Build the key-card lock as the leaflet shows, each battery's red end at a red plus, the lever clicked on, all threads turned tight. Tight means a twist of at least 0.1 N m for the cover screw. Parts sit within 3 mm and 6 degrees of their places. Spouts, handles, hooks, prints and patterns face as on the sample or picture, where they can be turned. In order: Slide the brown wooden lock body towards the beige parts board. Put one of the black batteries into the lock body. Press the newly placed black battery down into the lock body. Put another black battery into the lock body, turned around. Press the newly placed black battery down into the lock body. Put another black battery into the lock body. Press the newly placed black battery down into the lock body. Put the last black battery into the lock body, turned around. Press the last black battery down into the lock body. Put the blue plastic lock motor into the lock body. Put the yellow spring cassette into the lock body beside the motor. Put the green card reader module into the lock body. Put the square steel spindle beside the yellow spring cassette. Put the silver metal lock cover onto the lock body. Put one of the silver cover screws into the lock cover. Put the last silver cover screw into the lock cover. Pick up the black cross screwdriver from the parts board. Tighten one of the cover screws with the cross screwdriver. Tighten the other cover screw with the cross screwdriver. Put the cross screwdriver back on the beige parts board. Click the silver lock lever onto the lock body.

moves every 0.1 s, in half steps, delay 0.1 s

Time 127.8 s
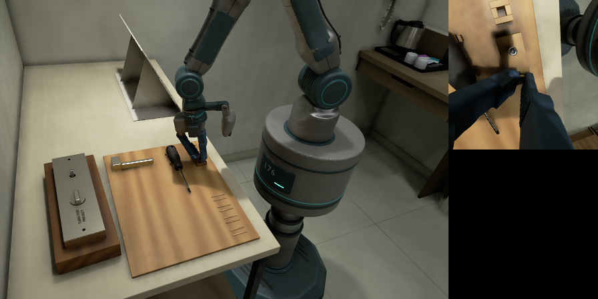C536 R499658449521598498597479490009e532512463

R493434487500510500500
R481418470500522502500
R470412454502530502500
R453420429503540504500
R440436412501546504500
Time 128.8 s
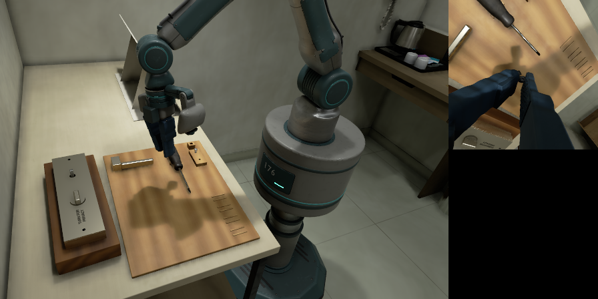C536 R474632415514598489575482436009e537511456

R420500383496552501500
R420500385494552500500
R419502387494552501500
R419504386493554500500
R421510387494554499500
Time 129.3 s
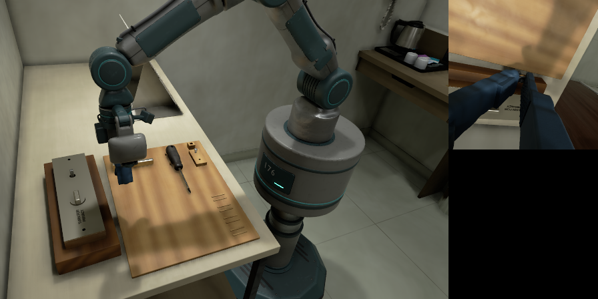C536 R454632386508598483538481410009e524525443

R427520397492554497500
R436530411492550498500
R454536438492540499500
R471534462494528500500
R486524482
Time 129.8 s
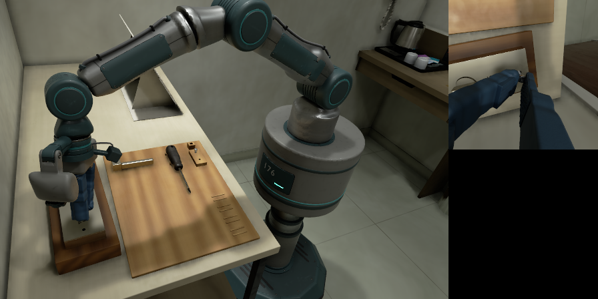C536 R438638363503597476499476403009e513545430

R496514494498506500500
R500506500
hold
hold
hold
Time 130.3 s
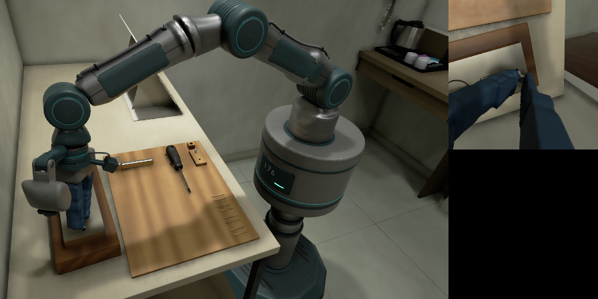C536 R437642362502597475494475403009e511549429

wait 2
R504498502500500502500
hold
R504502500498498502500
R502506500
R502508502
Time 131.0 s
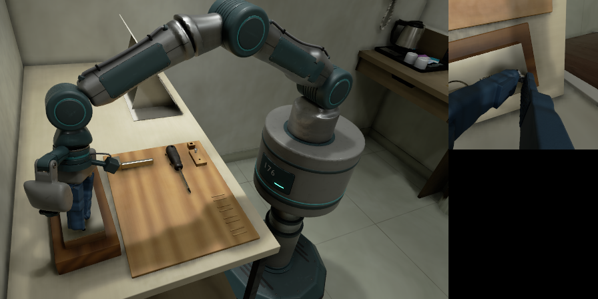C536 R437642362501597474495474404009e512548429

R502504502
R502504502
R502504500
R502504500
R502504500
